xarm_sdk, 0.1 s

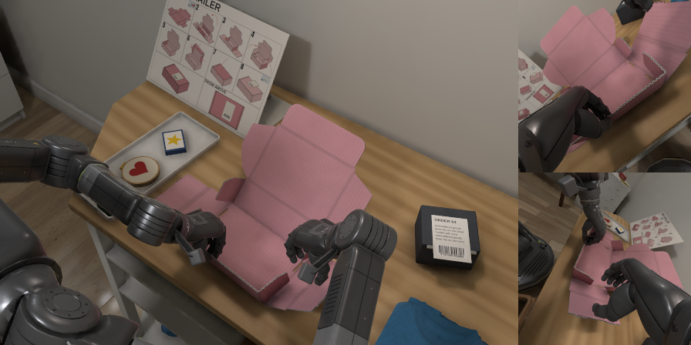R 439 -294 154, 0 0 -100, 17 99 0, 49, tips 15 15 124, 21 79 125, 4 79 125, -12 80 122, -27 81 109. L 377 -87 58, 0 -1 -100, -100 7 0, 0, tips 15 -40 124, 21 -52 125, 5 -52 125, -11 -49 119, -27 -51 108. Base. Camera -38 -626 1047, 49 46 -74, 68 -73 -1
right.set_servo_cartesian([439.1, -293.8, 154.1, -179.9, -0.2, 170.2])
right.set_gripper_position(434)
right.move_thumb(15.2, 14.8, 124.3)
right.move_index(20.9, 78.7, 125.4)
right.move_middle(3.9, 79.0, 125.2)
right.move_ring(-12.4, 80.0, 121.6)
right.move_little(-27.5, 81.4, 109.2)
left.set_servo_cartesian([377.2, -87.2, 57.9, -179.9, -0.4, -93.8])
left.set_gripper_position(0)
left.move_thumb(15.0, -39.5, 123.7)
left.move_index(21.3, -52.4, 124.7)
left.move_middle(4.7, -51.7, 124.6)
left.move_ring(-11.3, -49.4, 118.7)
left.move_little(-27.4, -50.7, 108.3)
base.move(0.0, 0.0, 0.0)

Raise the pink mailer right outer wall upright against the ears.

right.set_servo_cartesian([436.6, -294.9, 150.4, -179.9, -0.2, 171.7])
right.set_gripper_position(417)
right.move_thumb(15.2, 17.1, 124.3)
right.move_index(20.9, 76.2, 125.4)
right.move_middle(3.9, 76.5, 125.2)
right.move_ring(-12.4, 77.4, 121.6)
right.move_little(-27.5, 78.9, 109.3)
left.set_servo_cartesian([376.9, -87.1, 56.2, -180.2, -0.3, -93.7])
left.set_gripper_position(3)
left.move_thumb(20.5, -68.5, 108.8)
left.move_index(19.5, -35.7, 116.7)
left.move_middle(4.4, -44.8, 122.1)
left.move_ring(-11.1, -47.3, 117.8)
left.move_little(-27.5, -50.8, 108.3)
base.move(0.1, -0.1, 0.0)
